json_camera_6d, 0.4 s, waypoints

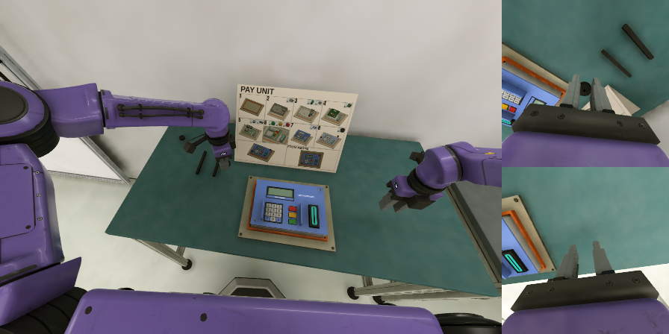R 415 116 558, 0 59 80, 99 12 -8, 30. L -94 -12 649, 0 58 81, -33 -77 55, 23. Base. Camera 634, 0 -59 -81
{"right": {"position": [0.415, 0.116, 0.558], "rotation": [0.146, -0.795, 0.588, 0.989, 0.119, -0.084], "gripper": 0.030}, "left": {"position": [-0.094, -0.012, 0.649], "rotation": [-0.945, 0.267, -0.189, -0.327, -0.769, 0.549], "gripper": 0.023}, "base": [0.000, 0.000, 0.000]}

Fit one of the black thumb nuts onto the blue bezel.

{"right": {"position": [0.415, 0.116, 0.558], "rotation": [0.146, -0.796, 0.588, 0.989, 0.119, -0.084], "gripper": 0.030}, "left": {"position": [-0.025, 0.087, 0.574], "rotation": [-0.676, 0.596, -0.433, -0.737, -0.545, 0.400], "gripper": 0.000}, "base": [0.000, 0.000, 0.000]}
